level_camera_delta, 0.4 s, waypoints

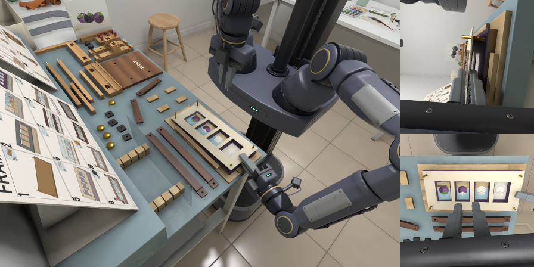R 103 410 549, 0 100 0, 73 0 -69, 14. L 177 593 401, -46 5 89, 3 100 -4, 5. Base. Camera 634, 5 77 64, 100 -7 0

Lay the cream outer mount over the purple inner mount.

R500500500 L503500497500500500508 B500500500
